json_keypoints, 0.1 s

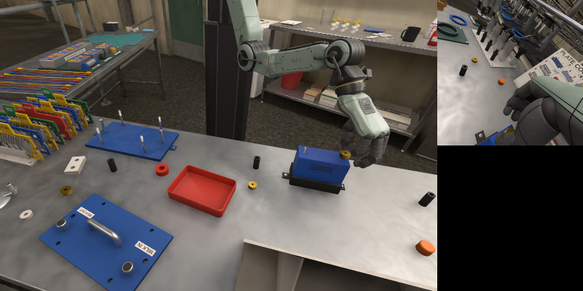R 549 460 135, 0 0 -100, 84 55 0, 34, tips 23 29 149, 31 82 149, 8 83 149, -13 48 80. Camera 1079 191 518, -77 -15 -62, -21 98 2
{"arm": {"points": [548.8, 459.2, 254.8, 526.3, 444.8, 134.7, 571.6, 474.6, 134.9], "thumb": [22.9, 29.3, 149.0], "index": [31.0, 82.5, 149.4], "middle": [8.3, 82.9, 149.5], "ring": [-13.3, 48.2, 79.7]}}

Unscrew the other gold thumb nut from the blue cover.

{"arm": {"points": [544.0, 441.7, 253.7, 519.9, 426.4, 133.7, 567.5, 457.6, 133.7], "thumb": [19.9, 26.3, 149.0], "index": [31.0, 81.9, 149.5], "ring": [-13.3, 48.2, 79.8]}}
